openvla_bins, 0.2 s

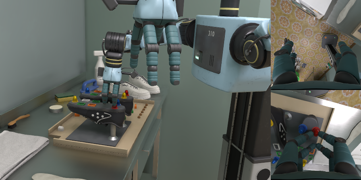R -95 41 1023, -12 95 28, -2 28 -96, 9, tips 18 -12 130, 19 13 131, -19 6 129, -19 -7 129. L 30 -39 493, -3 96 29, -23 -29 93, 112, tips 19 66 131, 19 -66 131, -19 -66 131, -19 66 131. Base. Camera 1413, 3 -96 -28

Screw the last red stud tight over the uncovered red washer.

130 127 133 127 202 150 0 128 128 128 128 128 128 128 128 128 128 128 128 128 128 128 128 128 128 255 128 128 128 128 128 128 128 128 128 128 128 128 128 128 128
